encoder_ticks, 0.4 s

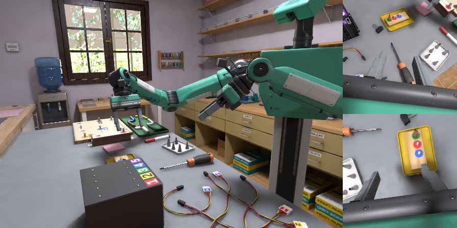R joints 29 63 -1 84 -92 98 -51, 576 -572 128, 29 42 -86, 80 -60 -3, 80. L joints 72 -2 -65 88 -117 64 8, 563 -279 197, 20 -74 -65, -96 -26 1, 50. Torso joints 639. Camera 1181 -60 347, -86 -47 -22, -47 88 -2
2383,2768,2032,2999,996,3165,1472,80,2866,2020,1304,3048,718,2773,2135,50,639

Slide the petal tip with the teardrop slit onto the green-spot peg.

done
